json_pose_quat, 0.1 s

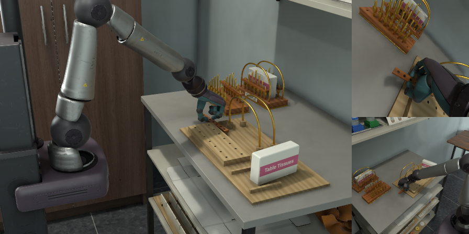R 534 80 17, 0 0 -100, 99 13 0, 6, tips 18 32 107, 18 60 109, 6 45 63, -10 42 57, -22 42 51. Base. Camera -50 -1226 668, 30 86 -41, 94 -33 0
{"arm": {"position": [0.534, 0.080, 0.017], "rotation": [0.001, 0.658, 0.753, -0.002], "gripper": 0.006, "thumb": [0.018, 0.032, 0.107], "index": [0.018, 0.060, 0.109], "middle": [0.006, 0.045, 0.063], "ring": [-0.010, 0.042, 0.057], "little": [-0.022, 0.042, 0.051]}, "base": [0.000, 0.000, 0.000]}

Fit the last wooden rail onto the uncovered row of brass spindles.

{"arm": {"position": [0.534, 0.080, 0.035], "rotation": [0.001, 0.659, 0.752, -0.001], "gripper": 0.000, "thumb": [0.018, 0.038, 0.104], "index": [0.020, 0.051, 0.104], "middle": [0.006, 0.045, 0.062], "ring": [-0.010, 0.043, 0.056], "little": [-0.021, 0.041, 0.052]}}
